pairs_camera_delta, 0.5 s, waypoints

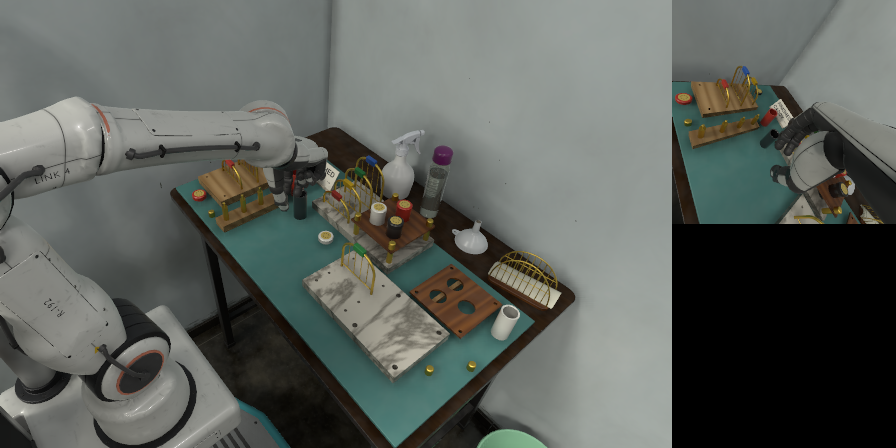R -105 -62 985, -4 68 73, 28 -69 66, 28, tips 21 42 177, 34 91 178, 9 92 178, -14 57 94, -31 56 84. Base. Camera 808, 5 -73 -69

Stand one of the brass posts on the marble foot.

position x=-113 y=-38 z=+81 rotation rx=+3.3 ry=-18.0 rz=-15.4 grip=-1 thumb thumb_x=+0 thumb_y=+0 thumb_z=+0 index index_x=-1 index_y=+0 index_z=+0 middle middle_x=+0 middle_y=+0 middle_z=+0 ring ring_x=+0 ring_y=+0 ring_z=+0 little little_x=+1 little_y=+0 little_z=-1 | base forward=+0 left=+0 turn_left=+0.0
